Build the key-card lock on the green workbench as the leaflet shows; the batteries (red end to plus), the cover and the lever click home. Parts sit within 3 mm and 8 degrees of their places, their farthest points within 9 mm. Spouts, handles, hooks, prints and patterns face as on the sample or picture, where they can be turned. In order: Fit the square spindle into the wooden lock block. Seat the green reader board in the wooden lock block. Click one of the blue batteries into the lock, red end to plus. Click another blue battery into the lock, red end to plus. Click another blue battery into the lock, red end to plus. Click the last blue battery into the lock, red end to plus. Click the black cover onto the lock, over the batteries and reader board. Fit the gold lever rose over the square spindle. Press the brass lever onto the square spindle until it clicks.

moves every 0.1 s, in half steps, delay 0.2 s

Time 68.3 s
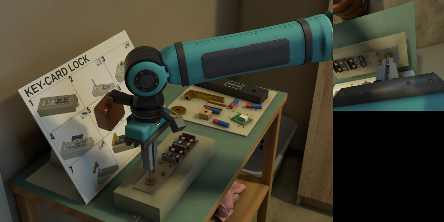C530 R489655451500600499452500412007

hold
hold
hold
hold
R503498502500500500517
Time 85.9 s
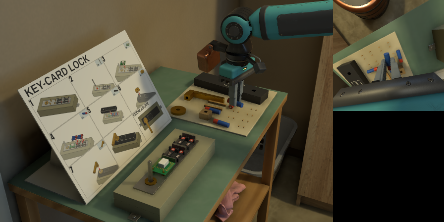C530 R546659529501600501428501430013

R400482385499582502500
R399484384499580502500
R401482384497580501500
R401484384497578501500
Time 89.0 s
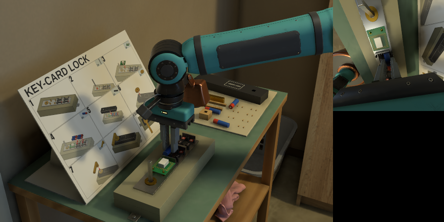C530 R501661477500600500413500548013

R503510502500500500500
R503498502
hold
hold
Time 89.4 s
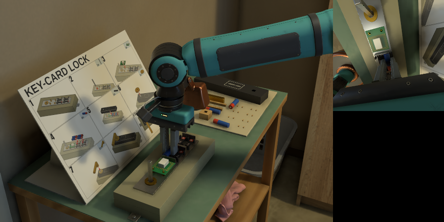C530 R501663477500600499413500548013

R503496502502500501510
R503496502502500501507
hold
hold
hold
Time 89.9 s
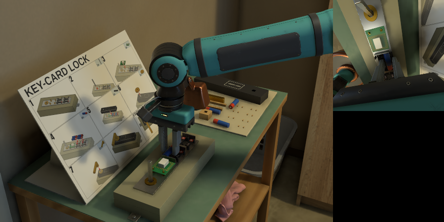C530 R501663477500600500413500548020

hold
R503482499
R505468503500496500500
R517452518500486500500
R532448540500472500509
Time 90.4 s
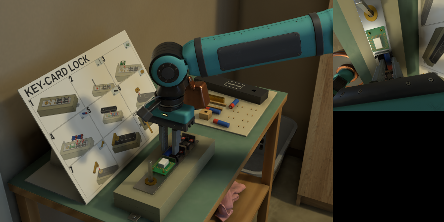C530 R501662477500600500413500548020

R549458565500448500500
R564472582500428500500
R575494598500414500500
R582504605500410500500
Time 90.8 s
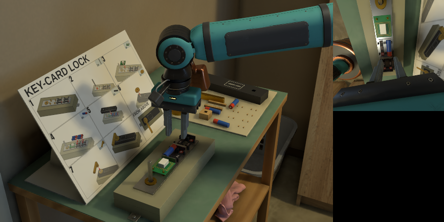C530 R506654485500600500404500529029

R586512613500410500500
R588514614502410501500
R588520614502410501500
R588522611502412501500
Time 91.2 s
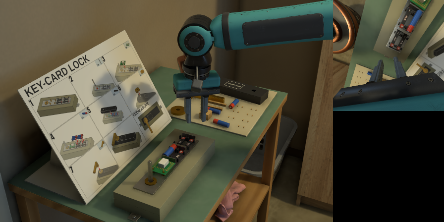C530 R520655503500600499403500476029

R579532603503420499500
R567538588503432499500
R546542558501452498500
R526538533500470500500
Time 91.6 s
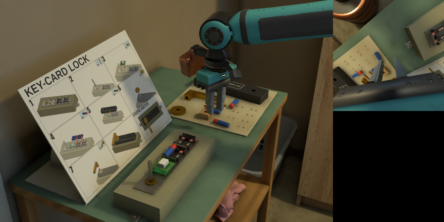C530 R534660522500600499427499431029

R511524512500486500500
hold
hold
hold
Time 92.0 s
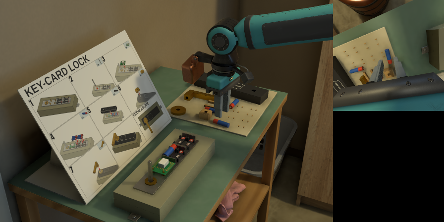C530 R539666528500600499441499419029

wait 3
R501498498
hold
hold
R501498498
hold
hold
R501506498500500500494
R501516498
R501530498
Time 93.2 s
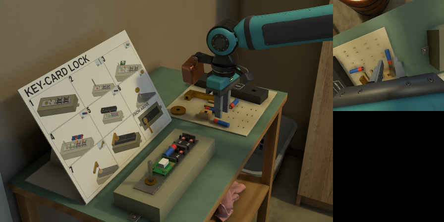C530 R539666528500600500441500419029

R502536501
R503534499
R503526499
R501512498
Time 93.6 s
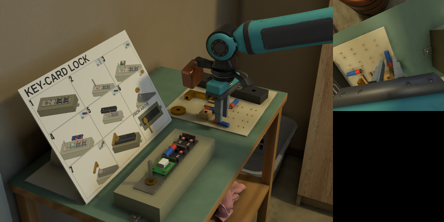C530 R538670528500600500441500419023

R500504500502500501500
hold
R503498499502500501477
hold
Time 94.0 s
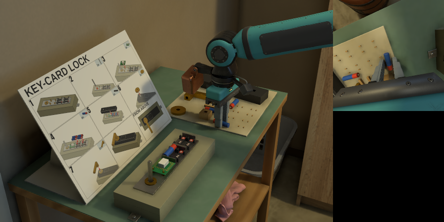C530 R538674528500600500441500419023

hold
hold
hold
hold
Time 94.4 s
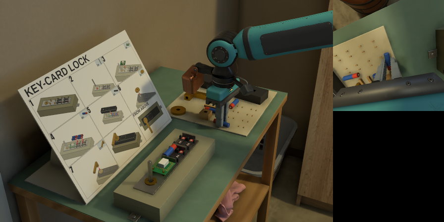C530 R539674528500600500441500419013

R501484498
R499466494497504501500
R487444475496514502500
R476432453494530506500
R459436428490552512500
R449446412486572517500
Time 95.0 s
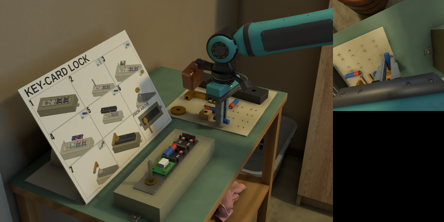C530 R538670527499600499439499421013

R440460397484584521500
R434466388486588525500
R428470379490588527500
R426474378494586527500
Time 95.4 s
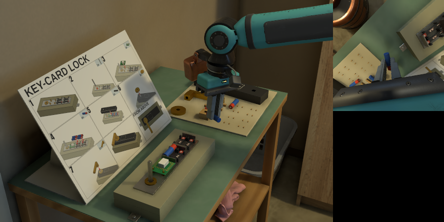C530 R530660513490599495415488449013

R429478385497584527500
R434482393500582526500
R439490403503576525500
R446502410504568524500
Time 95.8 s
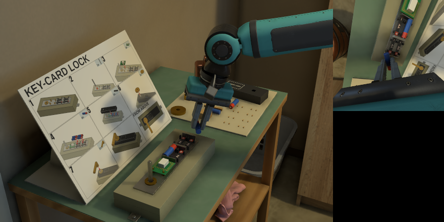C530 R517656492473596501404473499013

R460516433504552517500
R477524459502536511500
R489520484501518506500
R499510494501508503500
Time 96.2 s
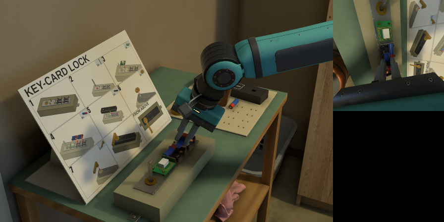C530 R507656477463592517416460537013

hold
hold
hold
hold
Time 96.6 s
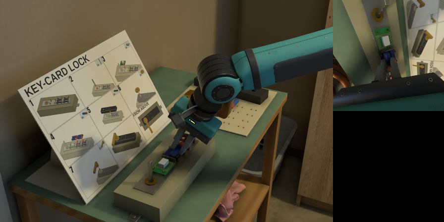C530 R505659474463591521421458544013

hold
hold
R502498504
hold
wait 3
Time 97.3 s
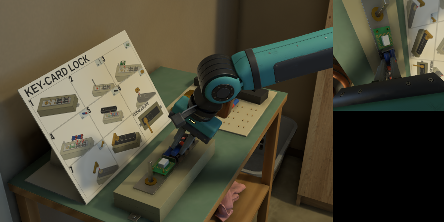C530 R505659475463591521421458544013

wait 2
R502504501
R502512501
R502518501
R503518499
R503516499
R503516502
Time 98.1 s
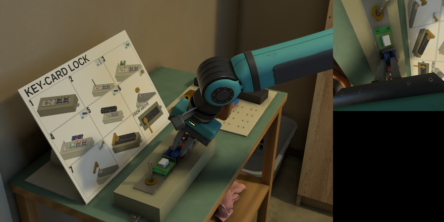C530 R505661475463591521421458544013

R503508502
R503496502
hold
hold
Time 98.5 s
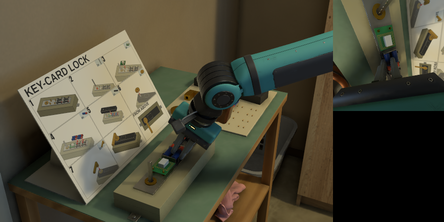C530 R505663475462590521421457544013

hold
R503494502500500500510
R503494502500500500504
R502496501
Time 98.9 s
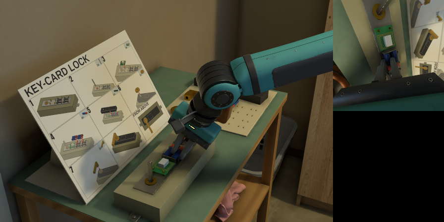C530 R505663475463591520421458544013

hold
hold
hold
hold
